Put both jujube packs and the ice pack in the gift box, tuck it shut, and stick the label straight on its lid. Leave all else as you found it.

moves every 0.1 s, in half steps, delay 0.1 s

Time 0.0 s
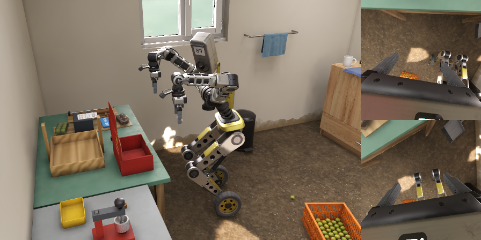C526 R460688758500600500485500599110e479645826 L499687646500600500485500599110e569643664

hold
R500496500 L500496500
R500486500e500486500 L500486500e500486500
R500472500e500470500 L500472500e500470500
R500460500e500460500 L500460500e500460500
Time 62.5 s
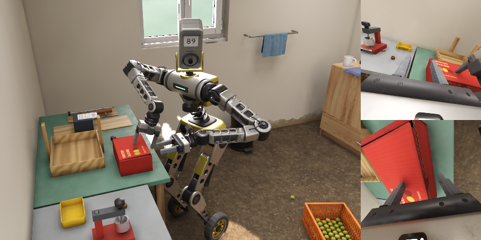C526 R455710610467594488588535531085e440629673 L478690571407505463463498593050e600683602

R502512499
R500508500
hold
R500506500
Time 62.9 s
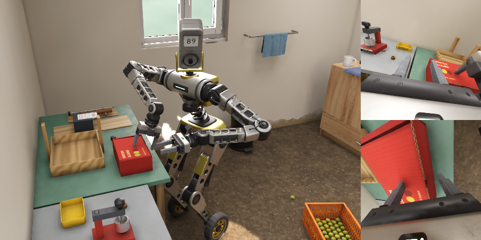C526 R455711610467594488588535531085e440629672 L478690571407505463463498593050e600683602

hold
R500502500
R500476500
R501448502
R495434507
R487442516498498501500
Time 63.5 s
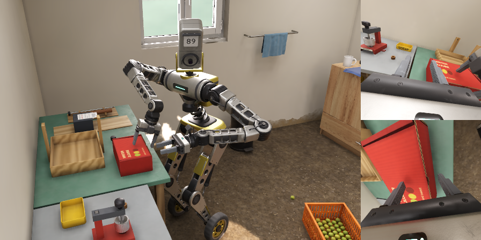C526 R455704610468594488589535531085e439625675 L478690571407505463463498593050e600683602

R473460536497498503500
R458476556494498505500
R444484570491498505500e454458573
R438486578491496505500
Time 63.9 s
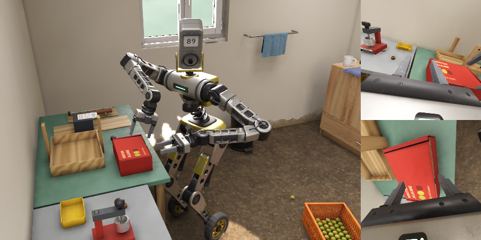C526 R448697619465592484587538531085e431617687 L478690571407505463463498593050e600683602

R436486582492496506500
R437488584491496508500
R439490583491496508500
R437490584492496506487
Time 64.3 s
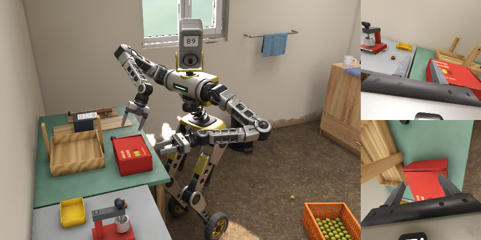C526 R435694636462589476584544531085e421612707 L478690571407505463463498593050e600683602

R436492582492496506500e466496609
R436496582491496505488e463518617
R439498583491496508500e451556628
R437500584491498508489e451590638
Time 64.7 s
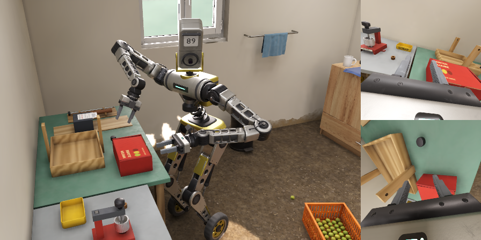C526 R421692654459586469581550530059e412617733 L478690571407505463463498593050e600683602

R436500582492498506500e468602642
R434502584492498506491e492610645
R436504582491496508500 L500500500
R437508584490496506500
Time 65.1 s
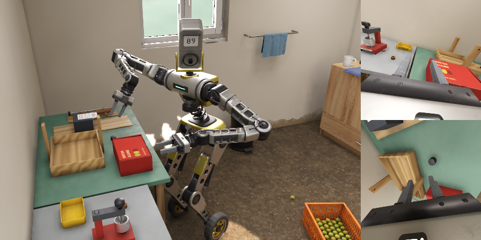C526 R408692672456581462578556529039e409640764 L478690571407505463463498593050e600683602

R437508584490498506500
R436510585492498506500
R437512584492496506500
R436514582491496508500
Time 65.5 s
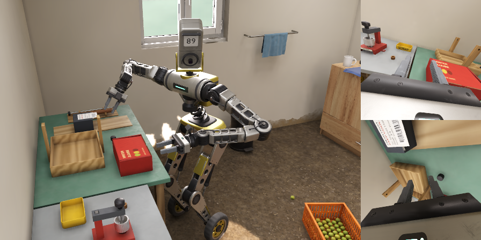C526 R394694689453576455574561527039e425664788 L478690571407505463463498593050e600683602

R437514584491496508500
R440514581492498506500
R449512569492498506500
R460510552494498505500e543526514
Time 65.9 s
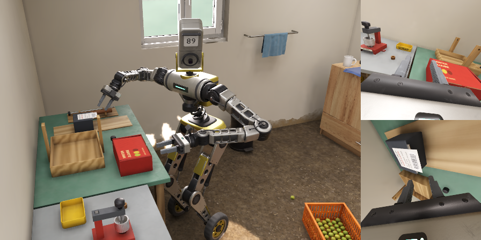C526 R381697707451571449571567524039e443676797 L478690571407505463463498593050e600683602

R478504529e521518503
hold
hold
hold
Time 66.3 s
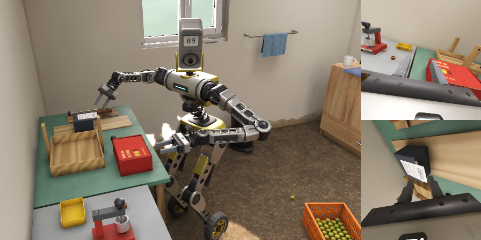C526 R377698712450569447569568523039e446679797 L478690571407505463463498593050e600683602

R490516488
R478530477
R474536472
R475534474
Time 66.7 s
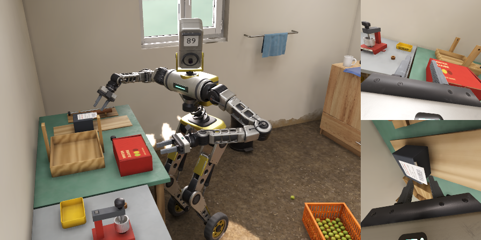C526 R374702709450569447569568523039e441676796 L478690571407505463463498593050e600683602

R477530475e465466490
R479526478e467464489
R488506486e479472494
R496484495500500500496e493484501
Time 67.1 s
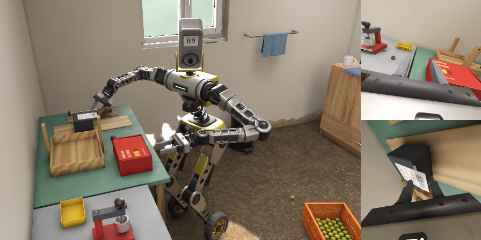C526 R369708704450569447569568523039e435669794 L478690571407505463463498593050e600683602

R503474500
R503474500500498500482
R500484500
R497494500500500500500
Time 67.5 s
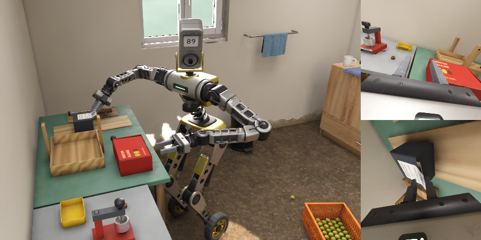C526 R370703703451569447569568524017e435668794 L478690571407505463463498593050e600683602

hold
hold
R500500500500500500496
R500502500
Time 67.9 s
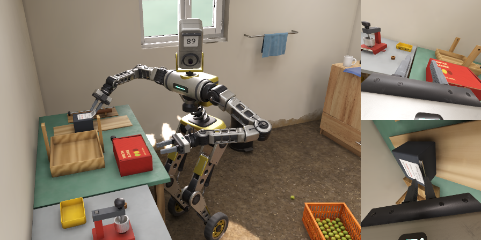C526 R369703703450569447569568524013e434668794 L478690571407505463463498593050e600683602

hold
R500502500
R501504502500500500486
hold
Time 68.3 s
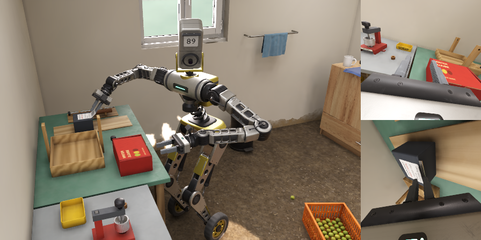C526 R369703703451569447569568524001e435668794 L478690571407505463463498593050e600683602

hold
R500500500
hold
hold
R504480502
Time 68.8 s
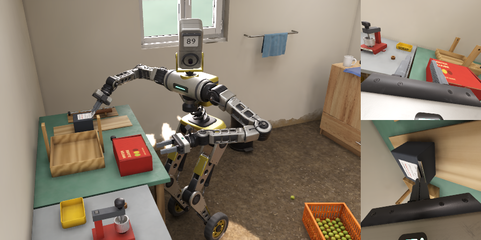C526 R369703704450569447569568524000e435668794 L478690571407505463463498593050e600683602

R507460502
R508446504
R504440499
R503434495
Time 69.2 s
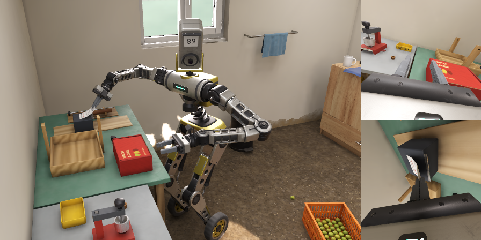C526 R371693704450569447569568524000e435668794 L478690571407505463463498593050e600683602

R507432489e479494484
R518442472
R533458452
R547472435500500497500
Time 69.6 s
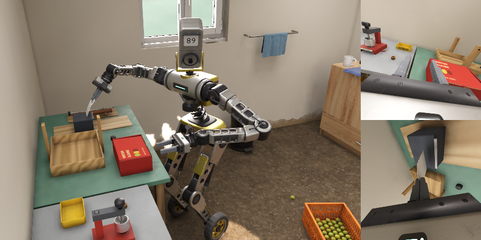C526 R375681698451569447569568524000e429665791 L478690571407505463463498593050e600683602

R557476421
R563482416500500497500
R566488413502500496500
R567494415502500493500
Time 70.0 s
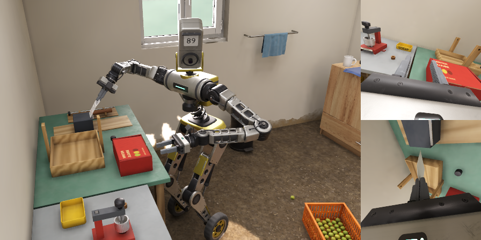C526 R388677681452570448571566524000e418653780 L478690571407505463463498593050e600683602

R567500415502500493500
R568504417502498490500e457436408
R568506417502498490500e465436402
R567504415501500492500e472440393
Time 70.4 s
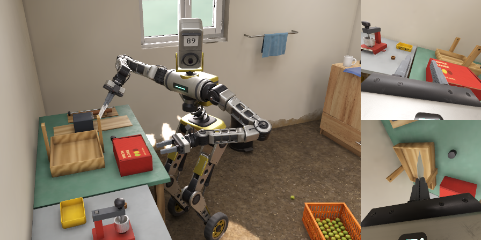C526 R402677663457574449575561526000e408640761 L478690571407505463463498593050e600683602

R566502413502500493500e480446386
R563500413502500493500e489452384
R562498412502498493500e500458385
R560498410502498493500
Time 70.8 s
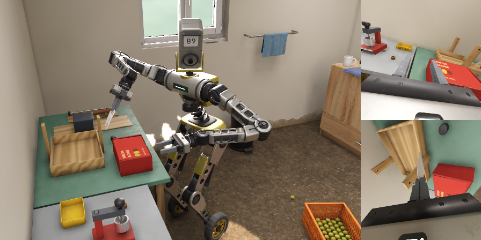C526 R416677644461577450578557527000e406629736 L478690571407505463463498593050e600683602

R559498409502498493500
R558502407501500492500
R553508411501500492500
R545508423500498494500e527494417
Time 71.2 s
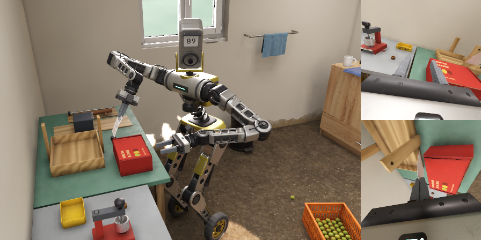C526 R428678625465580452581552528000e410626713 L478690571407505463463498593050e600683602

R535506442502498496500
R520504468
hold
hold
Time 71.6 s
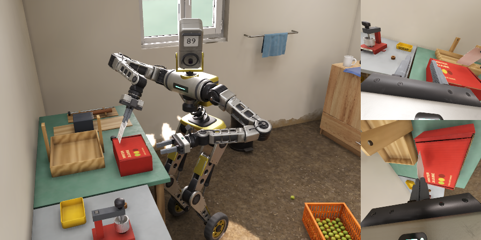C526 R433679617467582452582550529000e413625704 L478690571407505463463498593050e600683602

hold
R500518503
R501536504
R511540507
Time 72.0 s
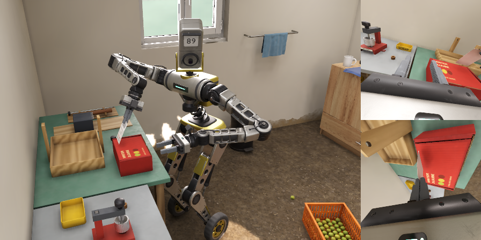C526 R433683617467581452582550529000e413627704 L478690571407505463463498593050e600683602

R522534508
R529532510
R527532511
R525532511
